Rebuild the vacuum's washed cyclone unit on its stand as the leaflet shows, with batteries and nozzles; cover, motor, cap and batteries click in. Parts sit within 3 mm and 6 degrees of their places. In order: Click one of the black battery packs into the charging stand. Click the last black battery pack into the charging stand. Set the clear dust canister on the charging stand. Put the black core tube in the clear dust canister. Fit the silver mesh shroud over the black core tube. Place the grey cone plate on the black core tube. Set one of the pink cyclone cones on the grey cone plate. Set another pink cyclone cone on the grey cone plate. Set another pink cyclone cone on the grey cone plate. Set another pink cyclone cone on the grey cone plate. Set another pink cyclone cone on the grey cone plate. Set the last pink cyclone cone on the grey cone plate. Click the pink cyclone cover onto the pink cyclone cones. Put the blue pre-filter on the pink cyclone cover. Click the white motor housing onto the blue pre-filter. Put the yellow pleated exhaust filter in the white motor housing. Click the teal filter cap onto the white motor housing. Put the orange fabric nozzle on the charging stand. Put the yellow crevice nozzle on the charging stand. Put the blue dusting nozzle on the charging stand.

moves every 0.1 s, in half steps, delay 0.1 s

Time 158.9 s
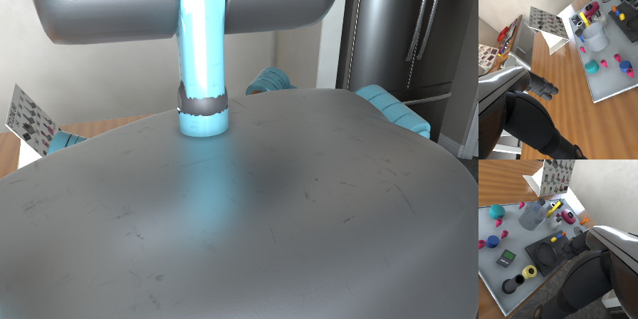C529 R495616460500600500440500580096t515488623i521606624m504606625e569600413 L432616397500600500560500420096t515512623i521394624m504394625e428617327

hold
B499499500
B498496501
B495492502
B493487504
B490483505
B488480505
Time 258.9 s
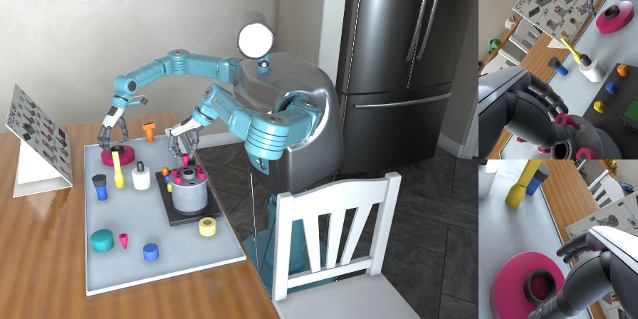C529 R382680610500600500447500415090t515494624i521600625m504599626e437625688 L458655538497600498600502496016t515470624i521439625m504439625e516607472

L500534500t500497499i500501500
L500544500t500494499i500502499
L500534500i500504499m501503499
L500520500i500503499
hold
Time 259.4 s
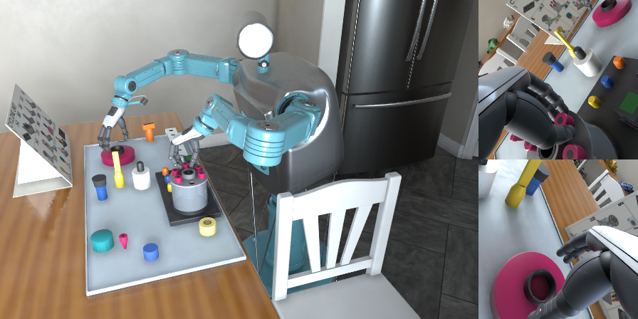C529 R382680610500600500447500415090t515494624i521600625m504599626e437625688 L458663538498600498600502496016t515470624i521439625m504439625e515612471

Lt500495499m500503499
Lt500496499i499502500
Lt500497499i499501500
Lt500498499m500502499
Lt500499500i500501500m500501500
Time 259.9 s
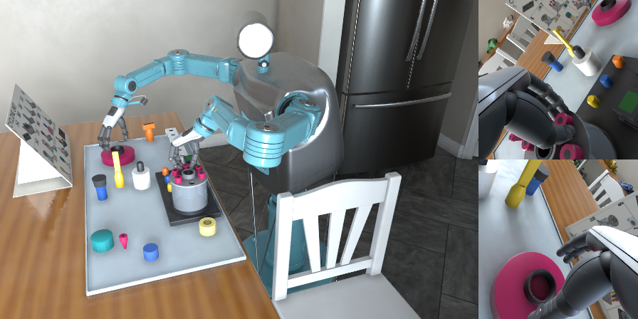C529 R382680610500600500447500415090t515494624i521600625m504599626e437625688 L458664538498600498600502496017t515471624i521439626m504439625e515612471

L500500500t500500501i501500500m500499500
L500498500t500501500i501499500m500498500
L500496500t500502500i500498500m500497500
L500484500t500502500i500497500m500497500
L497472497t500505500i500493500m500494500
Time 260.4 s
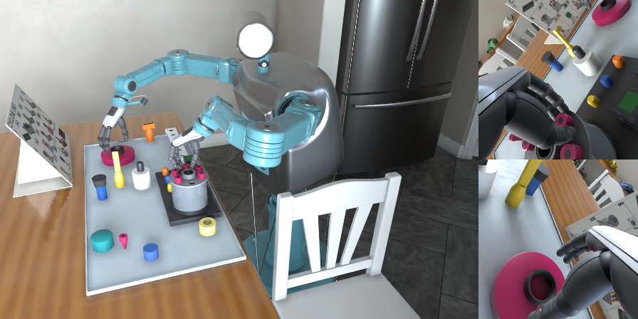C529 R382680610500600500447500415090t515494624i521600625m504599626e437625688 L458663538498600498600502496021t515473625i522437626m504436625e515611471

L486464480500494500500t500510500i500488500m500489500
L471464458500488500500t500514500i500484500m500485500e519484495
L457478437500478500500t500515500i500484500m500484500e521488492
L447492424502470499500t500510500
L446502420502466499500
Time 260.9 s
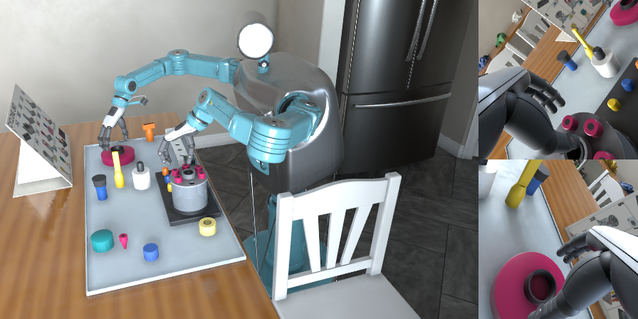C529 R382680610500600500448500415090t515494624i521600625m504599626e437625688 L452656530498600498600502505050t515486625i522421626m504421625e518608470

L449506423500464500500
L451510429500464500500
L453516433500464500500
L454532432500464500500
L454544432500464500500e478514509
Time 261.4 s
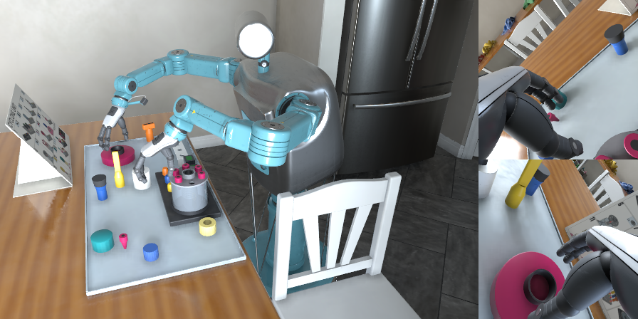C529 R382680610500600500447500415090t515494624i521600625m504599626e437625688 L439658510500600499593501537061t515491625i522416626m504415625e517611470

L452552431500464500500e476516509
L452552431500466500500
L453552433500468500500
L456548436499472503500
L461542444499480503500
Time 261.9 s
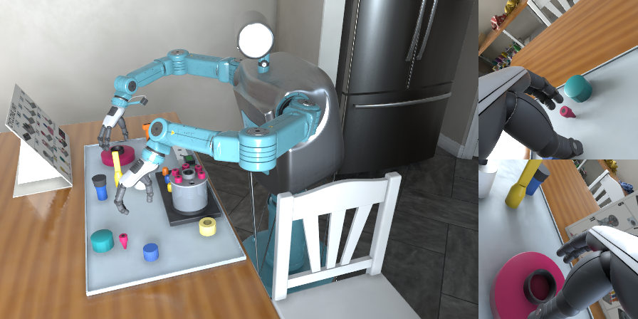C529 R382680610500600500447500415090t515494624i521600625m504599626e437624688 L426671492501600500577499564061t515491625i522416626m504415625e510616473

L467536453501484502500
L476528466500490500500
L482518477498494501500
L491510487
hold
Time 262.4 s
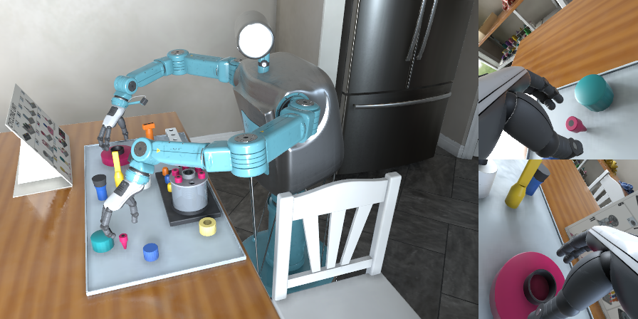C529 R382680610500600500447500415090t515494624i521600625m504599626e437624688 L419679480501600500567499574061t515491625i522416626m504415625e505621476

hold
hold
L500514500t501498500i499502500m500503500
L501528502t501493500i499507500m500508500e498506501
L501532502t500489500i500511500m500512500
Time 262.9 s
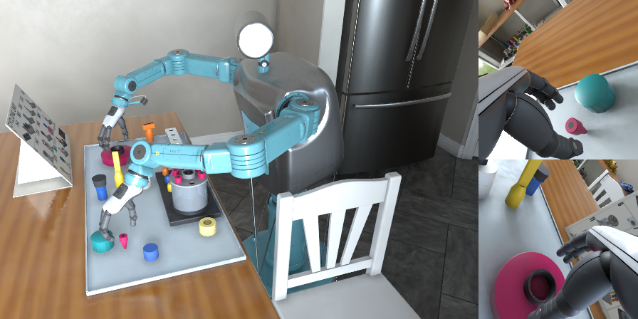C529 R382680610500600500447500415090t515494624i521600625m504599626e437624688 L418682479500600500567500574059t515490625i521416626m504417625e505622476

L501524502t500489500i500511500m500512500
L500516500t500490500i500513500m500512500
L500510500t500490500i500513500m500512500
Lt500489500i500507500m500505500
Lt500495500i500505500m500505500
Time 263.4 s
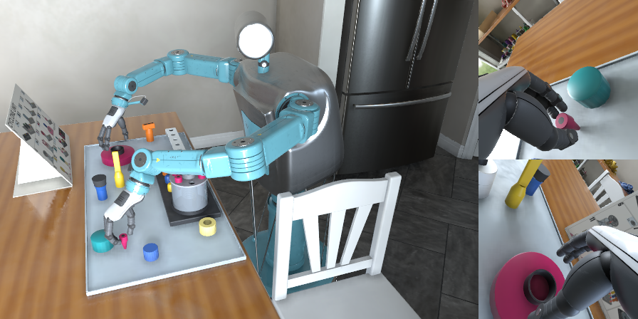C529 R382680610500600500447500415090t515494624i521600625m504599626e437625688 L419687480500600500567500574022t515474625i521436626m504436626e504624476

Lt500495500m500502500
L500496500t500493498i500506498m500504499
L500482500t501485495i499512496m500506498
L503462501
L515442511500498500500t501493498i500507499m500503499
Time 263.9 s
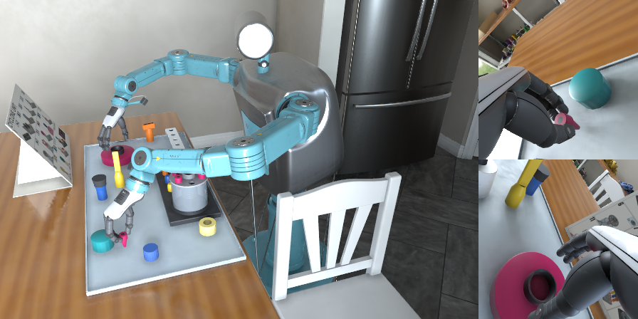C529 R382680610500600500447500415090t515494624i521600625m504599626e437625688 L419684480500600500567500574015t515469624i521439625m504438625e504623476

L532430526t500496499i500504499
L551430543500494500500e525458488
L566438556502492499500t500496499i500503499m501502499
L576444563502492499500t500497499m501501499
L578446562499490498500i500502499
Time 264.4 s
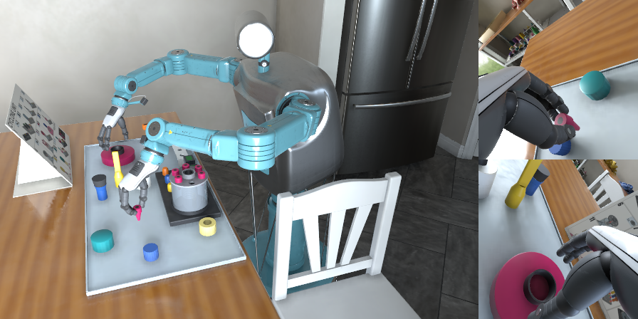C529 R382680611500600500447500415090t515494624i521600625m504599626e437624688 L431667490499600500564500577017t515471624i521439625m504438625e510615473

L578448564499490498500m500501500e515466499
L579450566501490497500t501494499i499503499m500502500e510464503
L579458566501490497500t501490497i499506498m500503499e502472506
L576468565501490497500t501488497i499508498m500504498e498462511
Re501500502 L567484558501492497500e498452516
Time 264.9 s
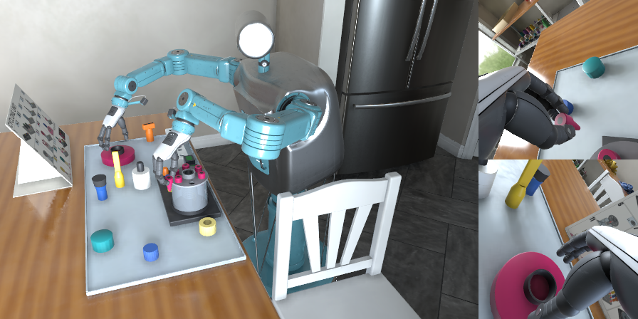C529 R382680610500600500447500415090t515494624i521600625m504599626e437624688 L453654509499600500556501583016t515470624i521439625m504438625e514605473

L560494550501494497500e499448520
L547504538501496497500t501490498i500507498e499454520
L532506526501496497500t501491498i500506498m500503499e498462518
L516504513t500494499i500504499m500502500e496482512
Lt500496499i500503499e500492504
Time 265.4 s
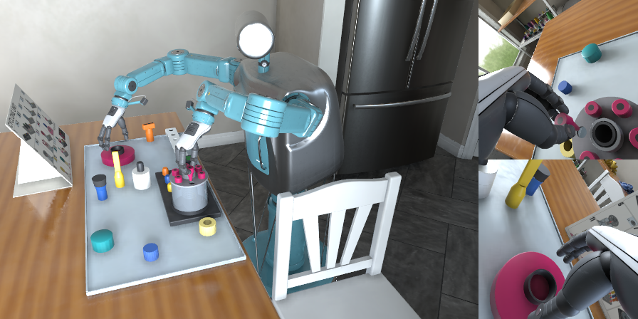C529 R382680610500600500448500415090t515494624i521600625m504599626e437624688 L464654517500600500553500585016t515470624i521440625m504438625e514595477

Lt500497499i500502499m500501499
Lm500501499
L501502502t500497499
L501504502496500500500t500496499
L501508502493500498500t501492498i500504499m500502499
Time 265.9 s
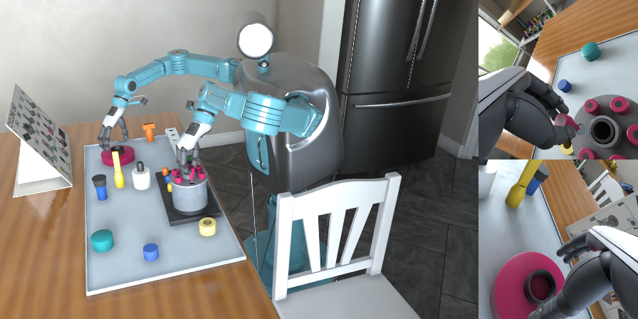C529 R382680610500600500448500415090t515494624i521600625m504599626e437624688 L464654518501600500553500585017t515471624i521440625m504438625e514594477

L499514503t501491498i499505499m500503499
L499522503497500499500t501491498
R500500500 L500534500i499506498
L502542499t500493498i500506498
L500534500i500505498
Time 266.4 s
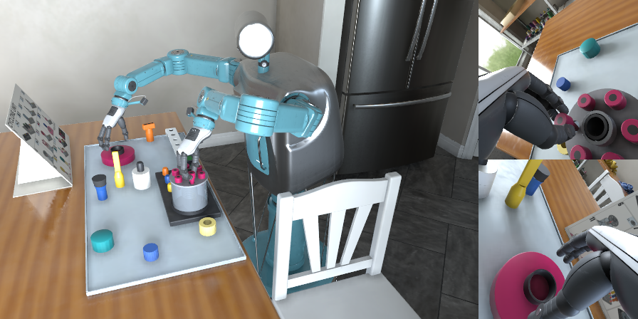C529 R382680610500600500448500415090t515494624i521600625m504599626e437624688 L464661518502600496553502585016t515470624i521440625m504438625e510597478

L500520500t500494499i500504499
hold
L500502500
Lt501493498
Lt500495499m500502500
R500502500t500503500i500497500m500498500 Lt500497499i500502499m500501499
R500516500t500508500i500491500m500492500 Lt500499500i500501500m500501500
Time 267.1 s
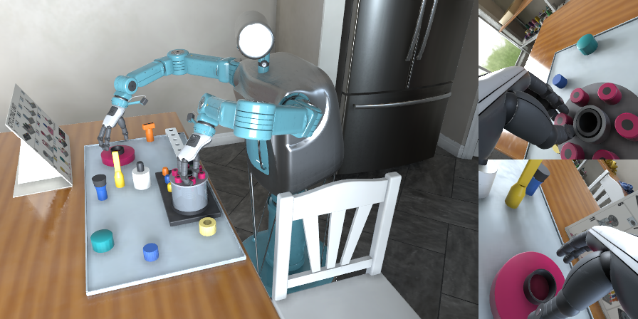C529 R382680611500600500447500415090t515494624i521600625m504599626e437624688 L464664518502600497553502585016t515470624i521440625m504438625e509599478

R500532500t500512500i500488500m500489500 L500500500t500501500i500499500m500499500
R499534498t500511500i500488500m500489500 Lt500501500i500499500
R499526498t500511500i500488500m500488500 L500496500t500502500i500498500m500498500
R497516499t500511500i500488500m500488500 L500484500t500502500i500497500m500497500
R500512500t500510500i500490500m500489500 L498472494t500505500i500493500m500494500
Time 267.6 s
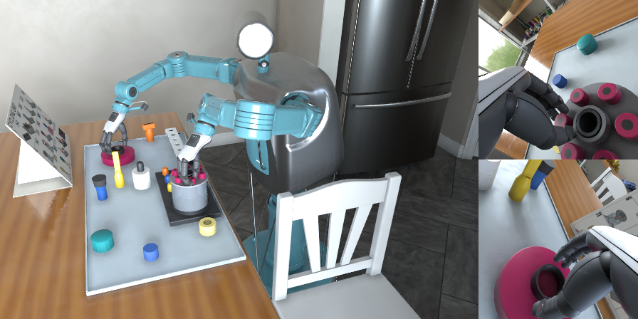C529 R382686610500600500447500415062t515508625i521584625m504585626e437627688 L464663518502600497553502585020t515472624i521438625m504437625e509599478

Rt500508500i500495500m500494500 L487464477500502500500t500510500i500488500m500489500
Rt500502499m500499499 L476466454500504500500t500515500i500484500m500485500
Rt502519497i500487498m500495498 L462484429501506502500t500517500i500482500m500482500e549508471
Rt503536490i499476494m500489496 L454506413503510501500t500518500i500482500m501482500e550522468
Rt505544485i499470491m501486496 L453528411503510501500t500514500i500485500m501485500
